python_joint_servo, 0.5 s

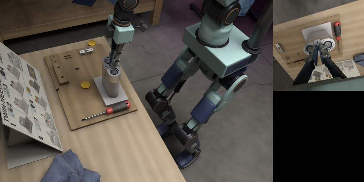R joints -4 17 -14 111 6 45 -5, 494 -64 987, 12 -1 -99, 15 99 0, 7. Torso joints 344. Camera 959 657 1851, -41 -49 -77, -83 55 9
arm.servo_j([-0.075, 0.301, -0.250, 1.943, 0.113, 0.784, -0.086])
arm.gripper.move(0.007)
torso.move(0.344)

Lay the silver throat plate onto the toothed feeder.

arm.servo_j([-0.078, 0.299, -0.251, 1.947, 0.109, 0.777, -0.082])
arm.gripper.move(0.022)
